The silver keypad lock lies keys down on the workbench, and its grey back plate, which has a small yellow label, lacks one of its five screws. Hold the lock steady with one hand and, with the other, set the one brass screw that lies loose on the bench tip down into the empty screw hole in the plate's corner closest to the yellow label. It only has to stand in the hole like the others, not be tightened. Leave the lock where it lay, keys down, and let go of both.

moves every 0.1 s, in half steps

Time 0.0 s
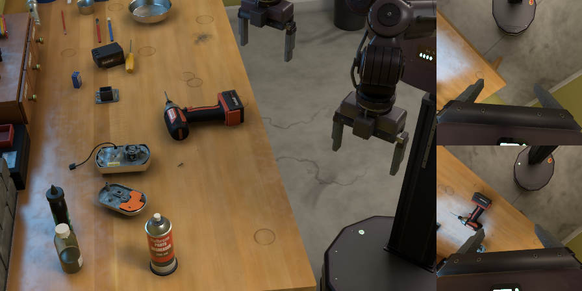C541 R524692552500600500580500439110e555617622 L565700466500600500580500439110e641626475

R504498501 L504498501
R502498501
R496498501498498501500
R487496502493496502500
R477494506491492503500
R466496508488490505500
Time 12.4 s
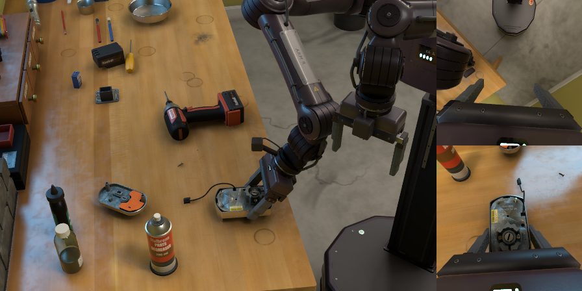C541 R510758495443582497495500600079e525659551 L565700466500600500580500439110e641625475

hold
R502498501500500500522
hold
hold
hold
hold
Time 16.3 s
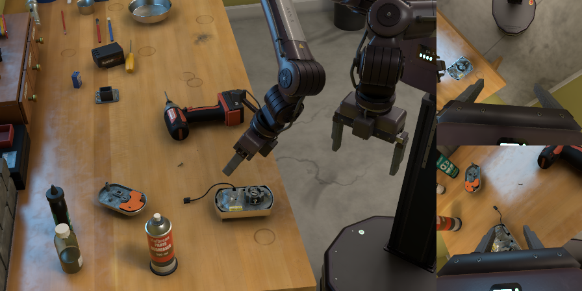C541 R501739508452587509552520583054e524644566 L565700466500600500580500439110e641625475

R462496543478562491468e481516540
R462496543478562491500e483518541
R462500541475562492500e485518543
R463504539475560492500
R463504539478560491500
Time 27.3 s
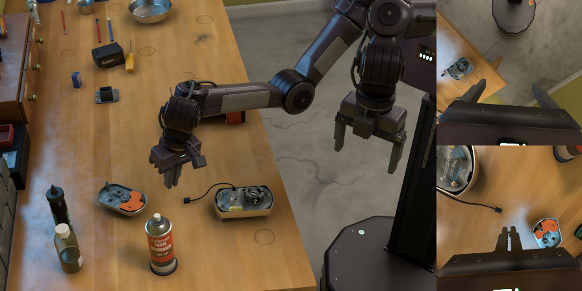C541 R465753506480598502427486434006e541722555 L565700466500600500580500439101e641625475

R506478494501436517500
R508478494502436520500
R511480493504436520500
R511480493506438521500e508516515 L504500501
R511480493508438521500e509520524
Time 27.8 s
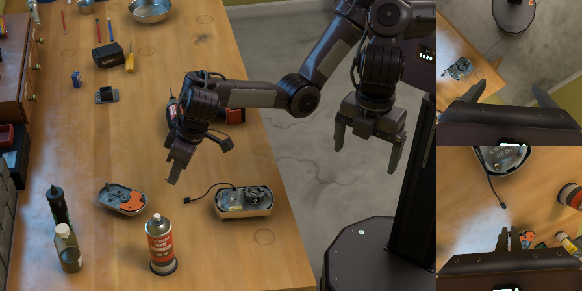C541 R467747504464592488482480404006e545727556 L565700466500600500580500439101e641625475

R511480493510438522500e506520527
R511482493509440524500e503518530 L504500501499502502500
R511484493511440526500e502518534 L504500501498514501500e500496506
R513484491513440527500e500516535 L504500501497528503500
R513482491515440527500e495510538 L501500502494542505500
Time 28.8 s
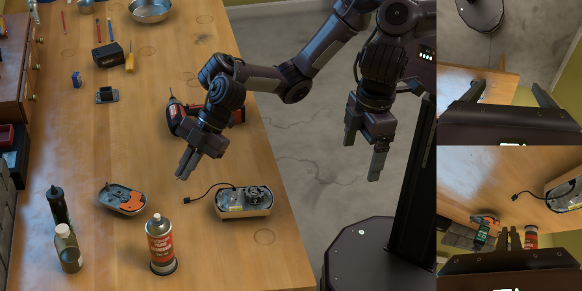C541 R472740500449576461578522441006e544733579 L563702467492599493523494403101e645621477

R515488492517444532500 L493510510488562505500
R517488493517446534500 L492514512488562505500
R517488491517446534500 L490514512488564507500
R517490491518446537500 L488516513486564506500
R517490491518448537500 L487518515486562506500e500494508
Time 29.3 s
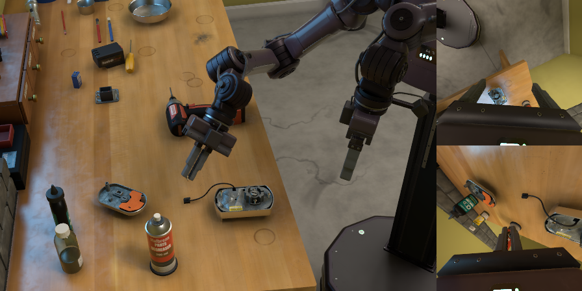C541 R476738497450567445581559497006e538727598 L559707471481597488458481411101e648619478

R517492493517448539500 L486518517486562506500
R517492493517448539500 L484518518483562507500
R517492491517448539500 L484522518481562507500
R517492491515450540500 L483524520481562507500e491500510
R519494493514450542500 L481524519481562507500e488500511
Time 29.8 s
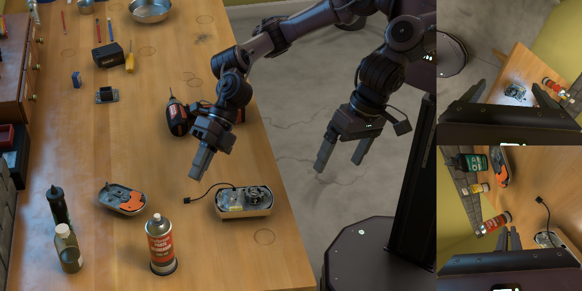C541 R480737494457559432544580541006e534719611 L554713476468594487418466455101e648617480

R519494493514450542500 L479524521479560508500e485502508
R519496493514450542500 L478524523479560508500e483504507
R519496493512450543500 L478526523476560509500e482506505
R519498493511450545500 L478528523474558511500e481512500
R519498493509452545500 L478530523474558511500e480520490
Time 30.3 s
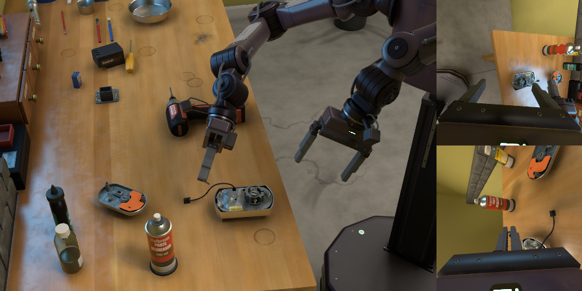C541 R485736492469552420485580558006e532710618 L547721482454588489412455515101e644618482

R519498493509452545500 L476530524472558510500e477526485
R519498493507450546500 L476530522469556511500e473522494
R519498493504450547500 L474530523469556511500e474528490
R518500495504452547500 L474532523467554513500e475536480
R520502496502452547500 L475532521464554514500e476546470
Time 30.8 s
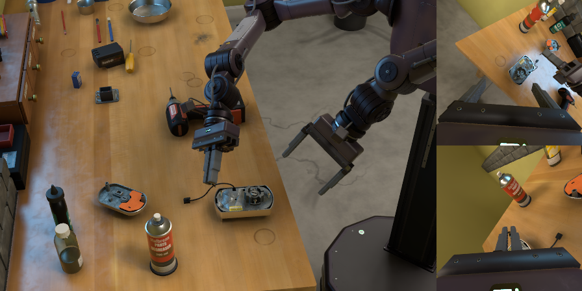C541 R489736490485547413433560544006e529703620 L539729487441580492436459565101e638625478

R518500495500452546500 L473532521464552514500e478554464
R518502495498452547500 L471532520462550515500e478560464
R518502497496452547500 L473532519457548516500e475554478
R518504497494454546500 L472532516457546516500e474554484
R519506500493456544500 L465540519462540514500e472564483
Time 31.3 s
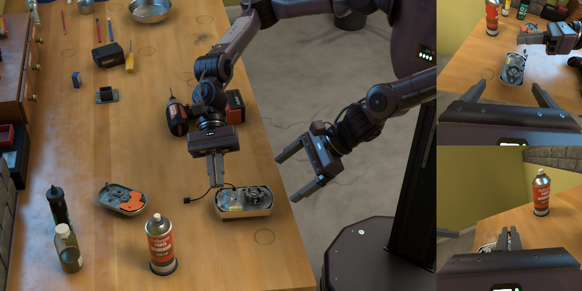C541 R494738489507542410402518500006e527700618 L530740493427568495483489598101e632639471

R520510498493460537500 L464546516469532511500e468572488
R518518497496472528500 L467542511481518509500e474568490
R514522496497484516500 L477530506493506504500e485556489
R509514499 L491514503e492534493
R506502502499498502500
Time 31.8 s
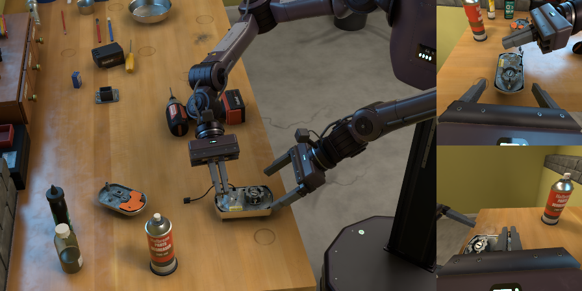C541 R496742488517541410402501482006e526701615 L522748495423564496495500600101e627654468

hold
hold
hold
hold
L504498499
R502498501
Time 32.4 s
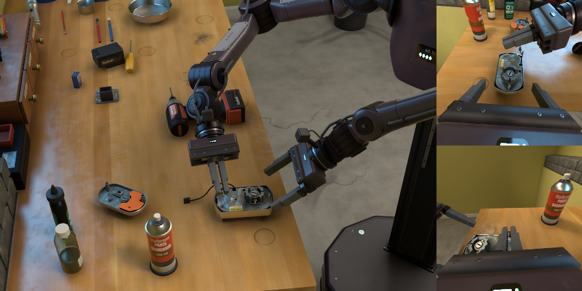C541 R496742488517541410402500481006e526701615 L523748495423564496495500600101e627654468

L504496499
hold
hold
hold
R504506501 L493512502e495526496
R504516501 L485528502e489550495
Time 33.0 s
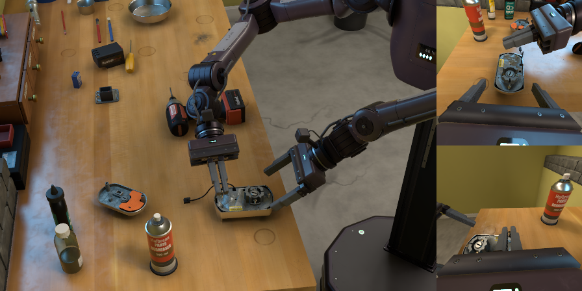C541 R496743488517541410402500481006e526702614 L522749495423564496495500600101e627656467

R502520501500502500500 L483534501e489558495
R502516501 L483532501500502500500e493554496
R503512503 L485528500e491544501
R505510504499500502500 L489522501
R504504501 L498512501
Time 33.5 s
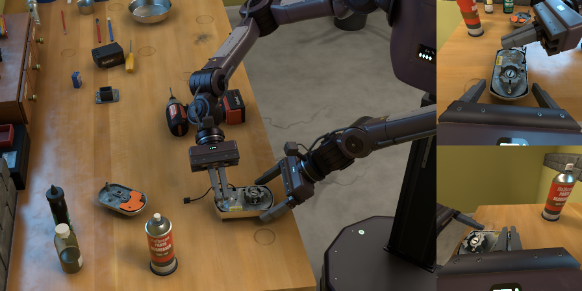C541 R496748488516541410402500482006e526703614 L517758495423564497496500600101e624667467

hold
L502498499
R504498501
L504498501500500500460
L504498501500500500460
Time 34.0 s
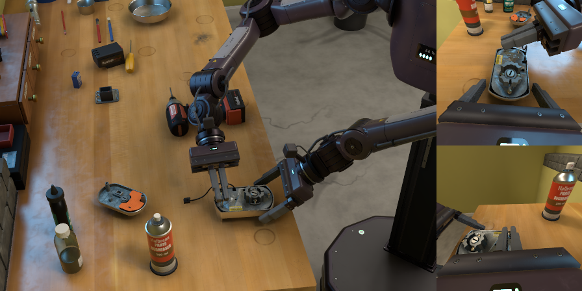C541 R496748488516541410402500482006e526703614 L517758495423564497496500600101e624668467

L502496501500500500460
L502498499500500500460
L504498499500500500460
L504498501500500500490
L504498501500500500490
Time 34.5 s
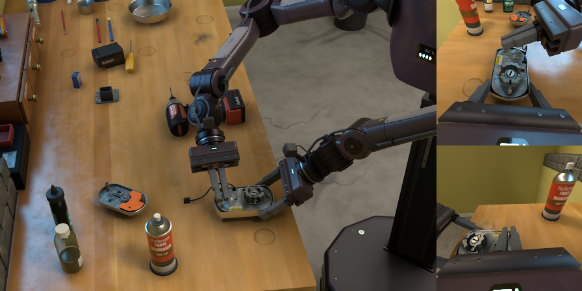C541 R496748488516541410402500482006e526703614 L517758495424564497496500600079e624668467

L504498501500500500490
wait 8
R502500501498500499500
R502504501496500499500
R504506501
R504506499
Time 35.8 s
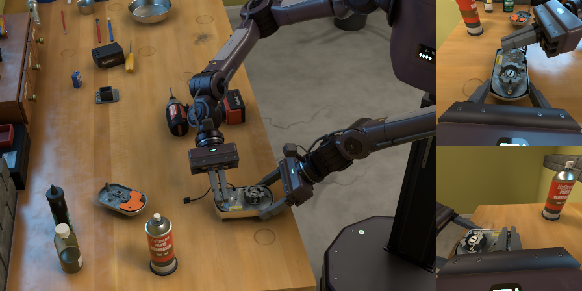C541 R496749488516539410402500482006e527704614 L517758495424564497496500600079e624668467

R504506501
R504504501
R503504503
R503506505
hold
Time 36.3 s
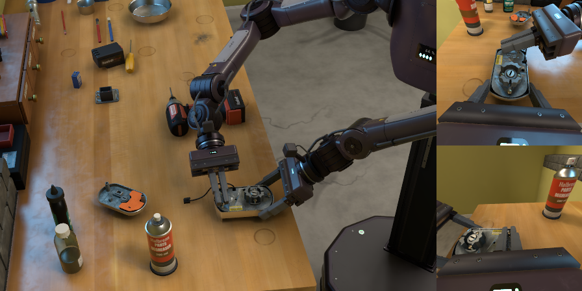C541 R496751488517539409402500482006e527705614 L517758495424564497496500600079e624668467

hold
R501502502502500501510
R501502502502500501509
hold
hold
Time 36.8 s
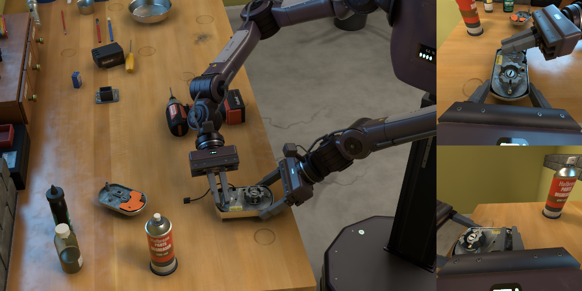C541 R496751488517539410402500482015e527705614 L517758495424564497496500600079e624668467

R504496501
hold
hold
hold
hold
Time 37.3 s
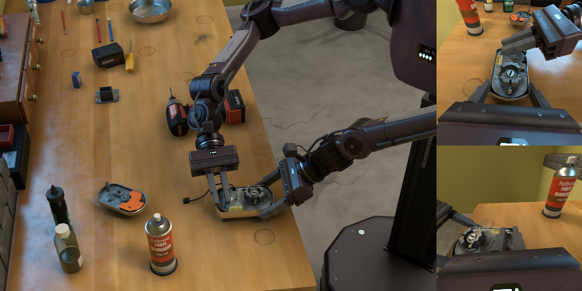C541 R496751488516539410402500482015e527705614 L517758495424564497496500600079e624668467

hold
hold
hold
R504478507 L504498501500500500522
R504460514498500499500
R499450529
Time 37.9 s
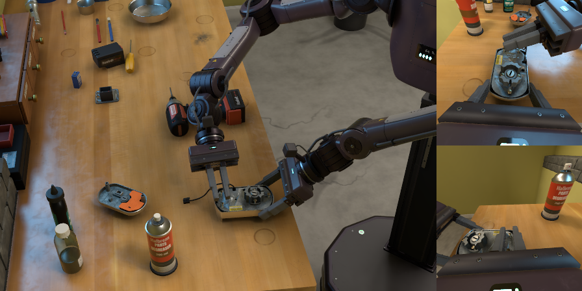C541 R496747490517539409402500482015e527702616 L517758495424564497496500600079e624668467

R495448544
R492452554
R494462553
R498474541
R499484529 L504496499
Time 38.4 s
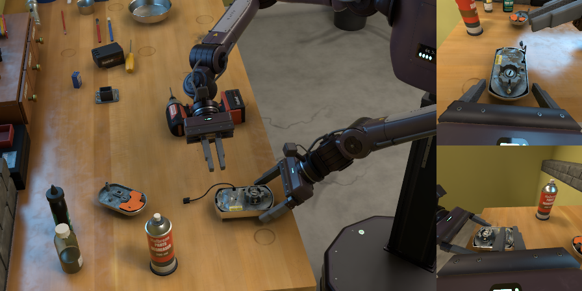C541 R493736502517539409402500482015e527687626 L517758495424564497496500600101e624668467

R501492517 L515480500
L525460501
L531436501
L537420497499498502500
L544426472500492500500
